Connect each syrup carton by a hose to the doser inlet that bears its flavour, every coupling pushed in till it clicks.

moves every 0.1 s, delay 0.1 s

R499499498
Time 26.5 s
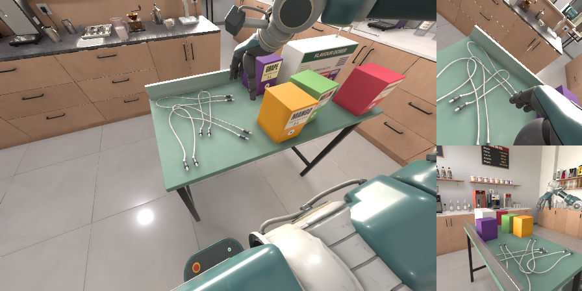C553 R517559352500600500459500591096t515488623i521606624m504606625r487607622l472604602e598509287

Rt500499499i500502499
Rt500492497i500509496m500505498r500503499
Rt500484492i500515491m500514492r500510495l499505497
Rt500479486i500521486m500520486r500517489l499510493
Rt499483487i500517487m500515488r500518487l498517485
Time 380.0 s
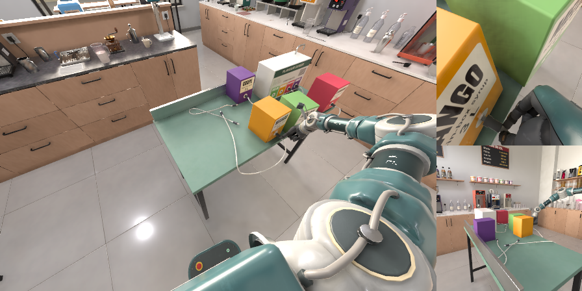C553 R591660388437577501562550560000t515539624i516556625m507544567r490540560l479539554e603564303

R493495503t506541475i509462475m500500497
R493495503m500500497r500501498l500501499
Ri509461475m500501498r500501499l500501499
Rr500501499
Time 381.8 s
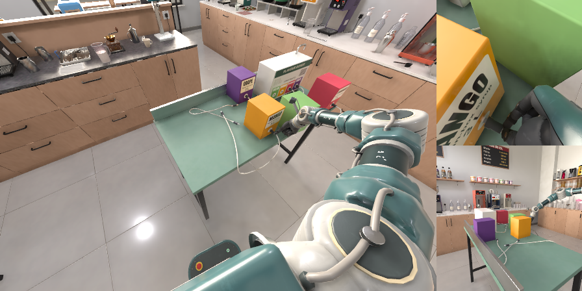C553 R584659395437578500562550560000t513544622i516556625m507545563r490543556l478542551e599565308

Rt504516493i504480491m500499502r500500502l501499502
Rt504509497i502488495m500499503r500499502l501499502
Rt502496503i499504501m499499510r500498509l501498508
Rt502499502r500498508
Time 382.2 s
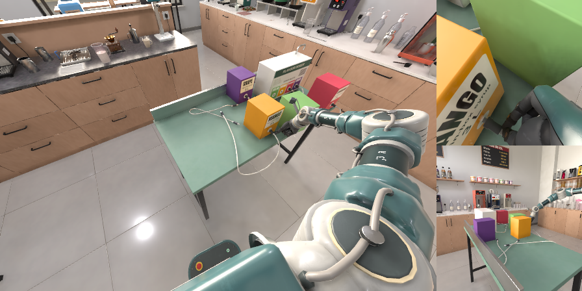C553 R584658396437577501562550560000t513545622i516554624m507544565r490542558l478541553e599565308

Rt503510496i502489496m500500506r500499505l500499504
Rt505527486i506471486m500501498r500500498l500500498
Rt507537475i509461474m500500497
Rt506535478i508465477m500500497r500500497l501501497
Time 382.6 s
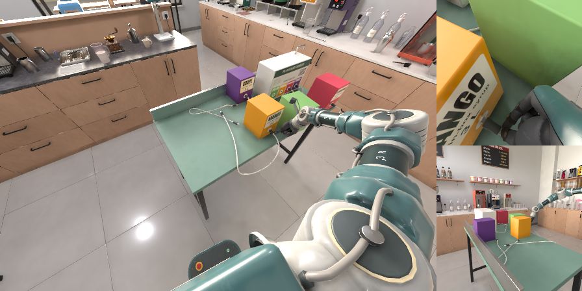C553 R584658396436577501562550560000t514545623i516554625m506544573r490540564l478539558e599565308

Rt506527484i507471483m500500498r500500498
Rt507521487i506476486m500500498
Rt505503496i502492496m500500501r500500501l501500501
Rt503486501i500509501m500500502r500500504l500500502
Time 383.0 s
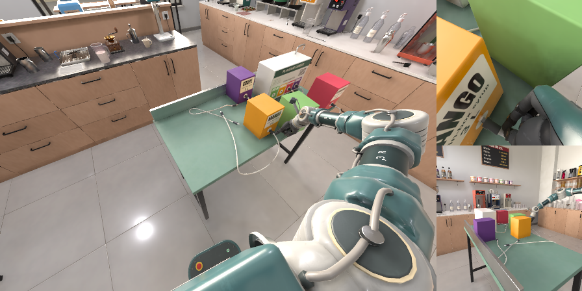C553 R584658396437577501562550560000t511547622i517553624m506544569r490540561l479540555e599565308

Rt502481502i499515503m500501503l500500503
Rm500500502r500500502
Rt500491501m500500502r500500502
Rl500499501
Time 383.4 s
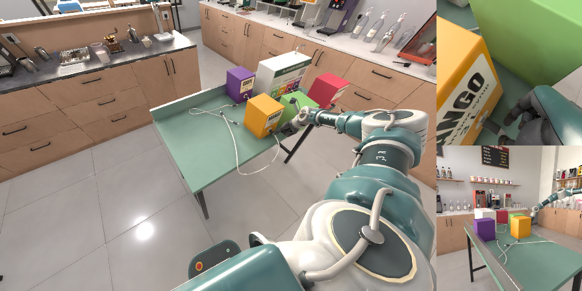C553 R584658395437577501562550560010t514530623i516565626m506544572r490540565l479540558e599565308

Rt500501501m500500502
R497500497500501500500i499500500
R495503496501503500500
R495503496501504500500
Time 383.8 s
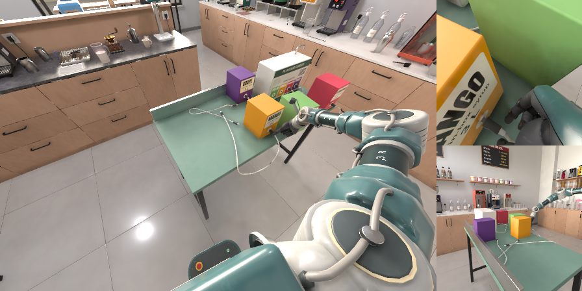C553 R584659395437577501562550560013t514528624i515567627m506544574r490540566l479539559e599565308

R496501497t501501500
hold
R499499498
hold
R499500498
R499502498t500499500i500498500
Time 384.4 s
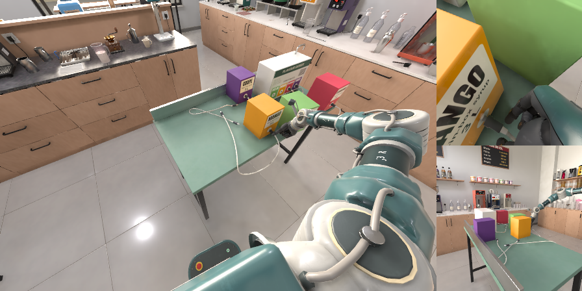C553 R583660395437577504564550558012t515529624i515567627m506544574r490540566l479539559e599565308

Rt500504500i501492500
R499500499
R499499499i501492500
Rt500504500i501492499
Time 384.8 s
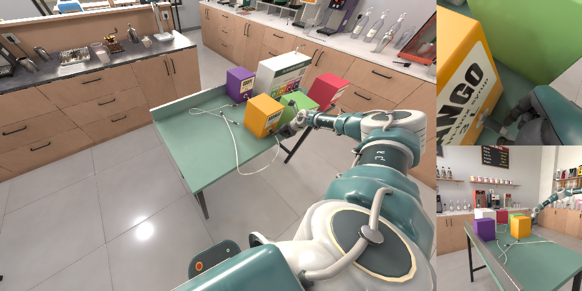C553 R583661395436577504564550558007t515531624i516562627m506544574r490540566l479539559e598566308

Rt500504500i501493499
Rt500504500
R499498498t500505498i501492497
Rt501513496i502483494m500500497r500500497l500500498
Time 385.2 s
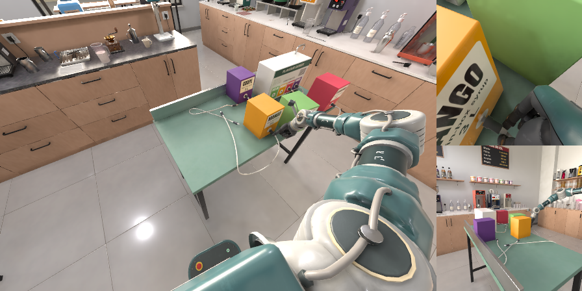C553 R583661395437577504564550558001t515534625i517555627m506544574r490540566l479539559e598566308

Rt502519493i504477491l501500497
Rt502520493i504478491m500500497r500500497
Ri504478490m500500497r500500497l501501498
Rt503523492i505476489m500500497r500500497l501501498
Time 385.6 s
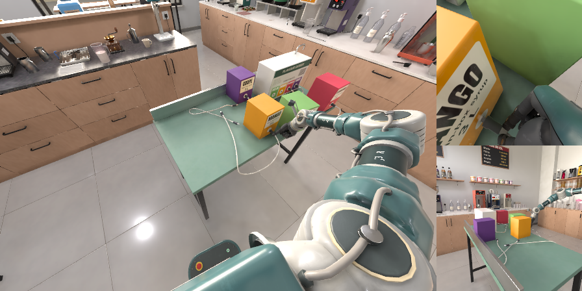C553 R583661395437577504564550558000t515534624i516552626m506544571r490540563l479539557e598566308

Rt502526490i505472487m500500497l500500498
Rt503528488i506469484m500500497r500500497l500500498
Rt504532485i507465481m500500497l500500498
Ri507466481m500500497r500501497l500501498
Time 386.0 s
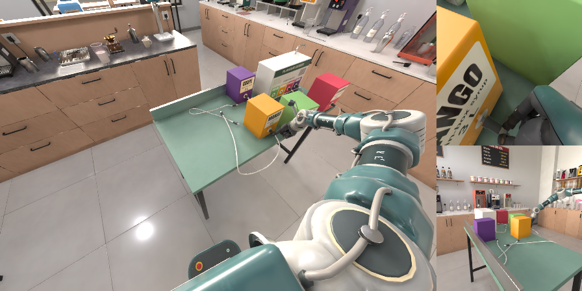C553 R583661395437577504564550558000t515535624i517552626m506544568r490540560l479540554e598566308

R496497500t504537481i508462477m500500497l500501498
R493495503t505538480i509461475m500500497r500501498
R492494504m500501498r500501499l500501499
Rt505538480l500501499
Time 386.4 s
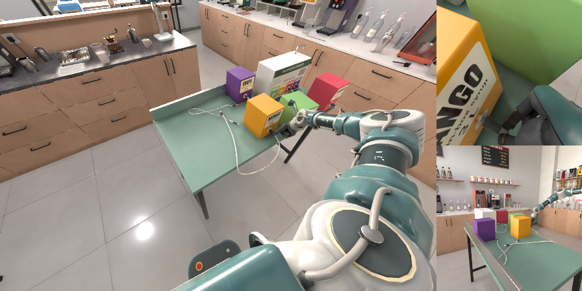C553 R583661395437578503564550558000t515535624i516552626m506544564r490541557l478541552e598566309

hold
Rr499501499
hold
hold
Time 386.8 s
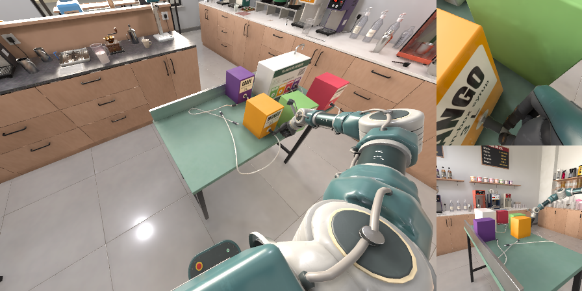C553 R582660396437578503564550558000t515537624i516553626m506545563r490542557l478542551e597566309

R493497503
R492498502t506541477i510455470r500501499
R491498502t507542475i511455468
Ri511454468
hold
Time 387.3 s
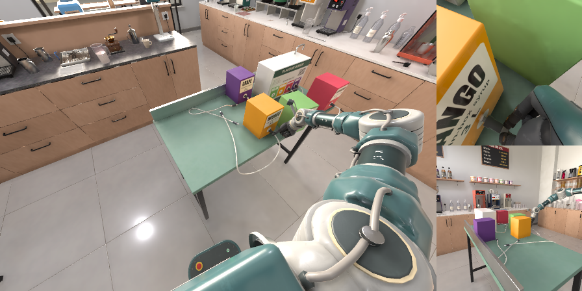C553 R582661396437578503565550558000t514538624i516554626m506545563r490543556l478542551e597566309

hold
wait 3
R492496503
R491496503
hold
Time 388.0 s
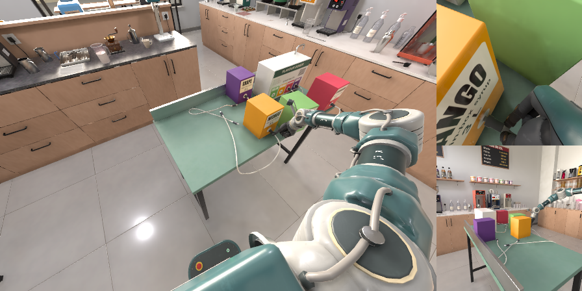C553 R582661396437578503565550558000t514539623i516556627m506545563r490543556l478542551e597565309

hold
hold
hold
hold
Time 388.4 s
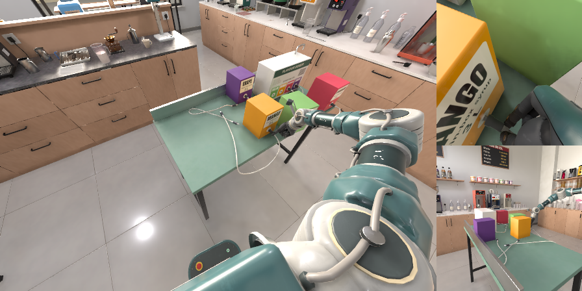C553 R581661396437578503565550558000t514539623i516556627m506545563r490543556l478542551e597565309

R497496499
R499496496t507539477
hold
R495497501
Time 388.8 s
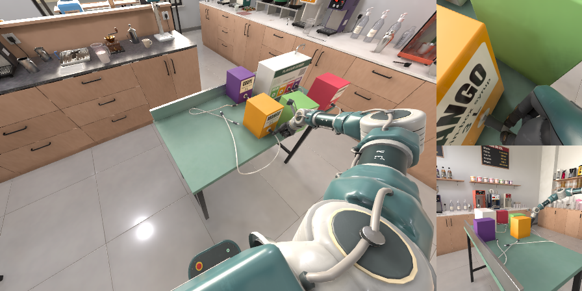C553 R581660395437577504564550558000t514539623i516556627m506545563r490543556l478542551e598565308

R477498521
R461498538
R468496528
R487496507
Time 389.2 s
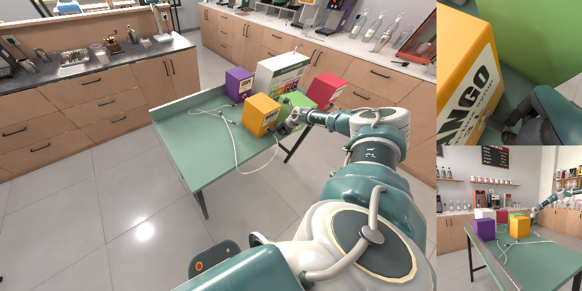C552 R577661402438578503565550557000t512541622i516556627m506545563r490543556l478542551e591568315

R503498492t508535478i511452468
R503496493
hold
hold
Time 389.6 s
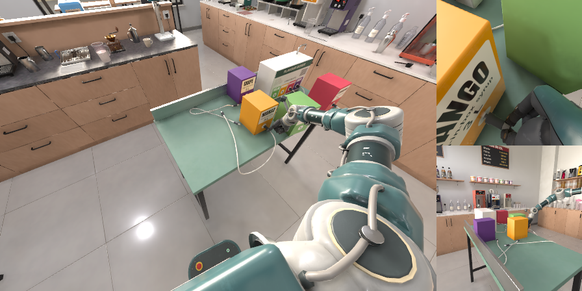C553 R575660402437577504564550558000t515543622i516555626m506545563r490543556l478542551e593567313

hold
hold
hold
hold
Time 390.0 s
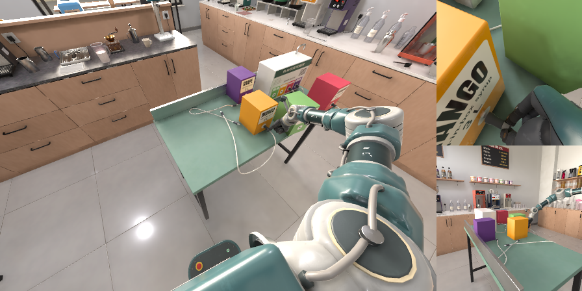C553 R575660402436577504564550558000t515543622i516555626m506545563r490543556l478542551e593567313

hold
R500498498
R500498498
hold
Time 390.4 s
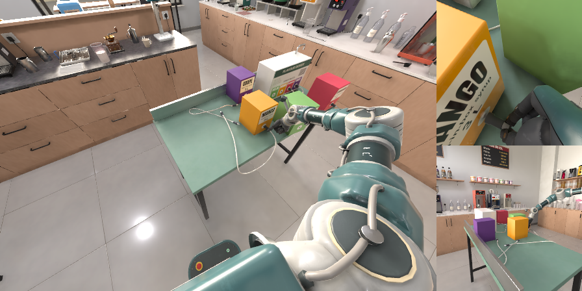C553 R575660402437577504564550558000t515543622i516555626m506545563r490543556l478542551e593567313

hold
Rt505533480i511454469
Rt504527485i508461477m500499501r500500502l500499501
Rt501509496i503483492m500498504r500498506l501498504
Rt500492502i500504499m500497508r500497507l500499505
Rt500489502i499510499m500499509r500498507l501498507
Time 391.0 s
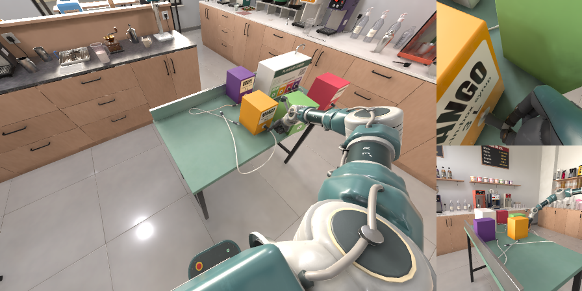C553 R575660402437577504564550558000t515542622i516553626m506544564r490542558l478541552e593568313

Rt500488502i499511499
Rt500492501i499510500m500501504r500501503
Rt500498500r500500502
Ri500500501l500500501
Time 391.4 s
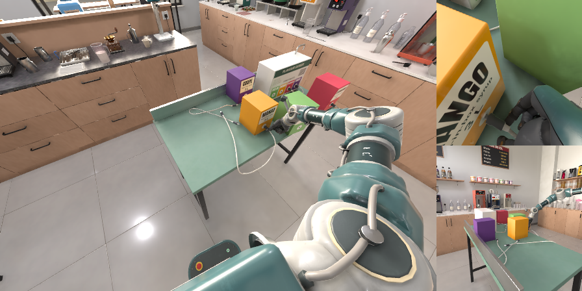C553 R575660402436577504564550558008t515530624i515564625m506543573r490540565l479539559e593567313

R499500498500501500500t500501500i500497500
R500501498500502500500i500497500
Ri500498500
hold
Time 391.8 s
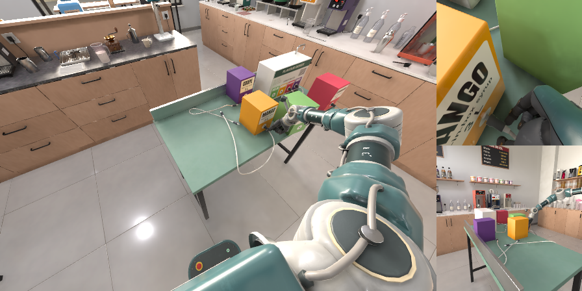C553 R575660402436577504565550557008t515531624i515564625m507543574r490540566l479539560e593568314

hold
hold
hold
hold
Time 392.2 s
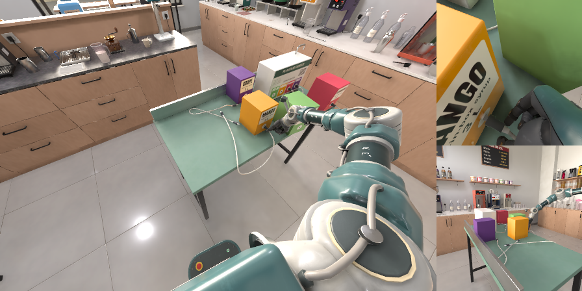C553 R575661402436577505565550557007t515531624i515563625m507543574r490540566l479539560e593568314

Rt499503500i500496500
Rt499504500i500495500
Rt500504500
Rt500504500i500495500
Rt500504500i500499500
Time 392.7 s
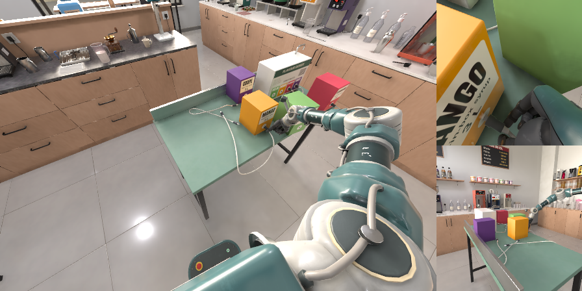C553 R575661402436577505565550557002t515535624i516559626m507543574r490540566l479539560e593568314

hold
Ri501495498
Rt501510496i502485495m500500497r500501498l500500498
Rt502513495i503482494r500500497l501500497
Rt502513495m500500497
Rt502514495i503484494m500500497r500500497l501501497
